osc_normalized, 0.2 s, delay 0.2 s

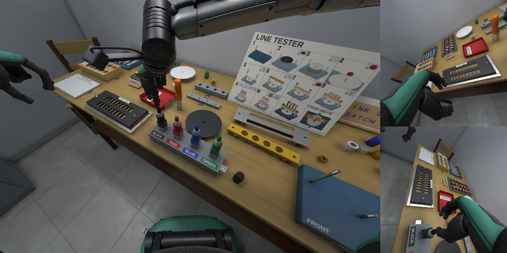R 488 99 172, -1 0 -100, 88 47 -1, 26, tips 15 26 125, 24 68 125, 7 67 126, -10 41 66, -21 39 59. L 486 425 205, 0 -1 -100, -98 19 0, 47, tips 15 -15 124, 23 -77 125, 6 -78 125, -10 -40 66, -21 -39 59. Base. Camera 167 -2 429, 63 -2 -78, -3 -100 1

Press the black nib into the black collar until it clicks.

[-0.001, 0.001, -0.040, 0.000, 0.000, 0.000, 0.44, 0.000, 0.000, 0.000, 0.000, 0.000, 0.000, 0.000, 0.000, 0.000, 0.000, 0.000, 0.000, 0.000, 0.000, 0.000, 0.000, 0.000, 0.000, 0.000, 0.000, 0.000, 0.02, 0.000, 0.000, 0.000, 0.000, 0.000, 0.000, 0.000, 0.000, 0.000, 0.000, 0.000, 0.000, 0.000, 0.000, 0.000, 0.000, 0.000, 0.000]
